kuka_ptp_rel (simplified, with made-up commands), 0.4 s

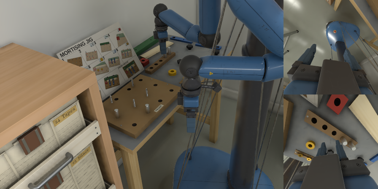R joints 41 -11 118 1 -108 -54, 296 -400 895, 0 1 -100, 23 -97 -1, 34. L joints 1 -51 145 0 -94 -1, 139 216 925, 0 0 -100, 0 -100 0, 94. Torso joints 756. Base. Camera 137 976 1596, 18 -79 -58, -98 -15 -11

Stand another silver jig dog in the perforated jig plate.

R: PTP_REL {A1 6.50, A2 4.63, A3 -4.89, A4 0.12, A5 0.05, A6 -8.00}
L: PTP_REL {A1 0.45, A2 0.00, A3 -0.02, A4 0.02, A5 0.02, A6 -0.45}
